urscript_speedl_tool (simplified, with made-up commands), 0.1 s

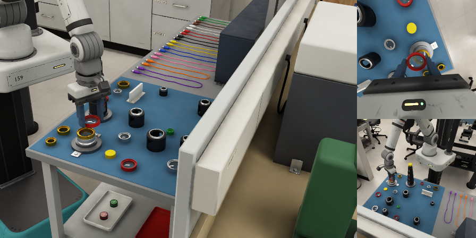R -214 644 1020, 0 100 0, -74 0 -67, 51. Base. Camera 732, 3 52 85, 100 -6 0

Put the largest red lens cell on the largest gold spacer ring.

speedl(in_tool([-0.006, 0.038, 0.025, 0.00, 0.00, 0.00]), a=5)
rq_move(161)
set_base([0.000, 0.000, 0.00])
